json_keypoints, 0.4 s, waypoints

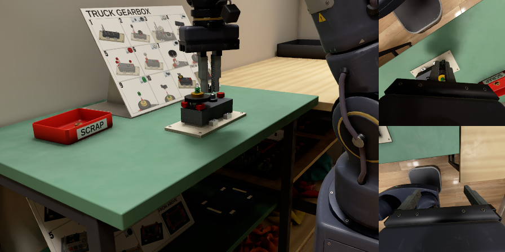R 266 -276 218, 0 0 -100, 0 -100 0, 110. L 416 91 105, 0 0 -100, 55 84 0, 13. Camera -22 703 263, 60 -74 -31, -78 -62 -3
{"right": {"points": [266.3, -276.3, 337.6, 266.1, -211.3, 217.6, 266.1, -341.3, 217.5]}, "left": {"points": [416.6, 90.9, 225.1, 425.4, 104.3, 105.1, 407.6, 77.1, 105.1]}}

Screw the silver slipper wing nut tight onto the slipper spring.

{"right": {"points": [266.6, -276.5, 337.4, 266.4, -211.5, 217.4, 266.5, -341.5, 217.4]}, "left": {"points": [464.3, 68.0, 246.2, 470.5, 77.3, 126.2, 458.0, 58.2, 126.2]}}
